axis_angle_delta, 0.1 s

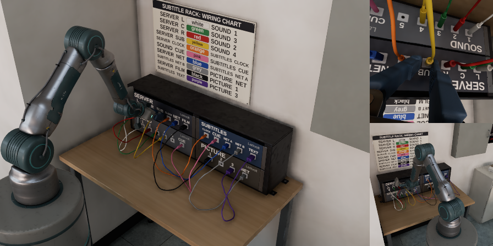R 721 -67 179, 84 -7 -54, 18 97 16, 23. Base. Camera -738 -980 1170, 76 40 -52, 46 -89 -1

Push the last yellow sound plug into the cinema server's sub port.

position: -0.1 0.0 0.0; rotation: -0.02 -0.94 0.33 0.3; gripper: 2.3
base: 0.0 0.0 0.0
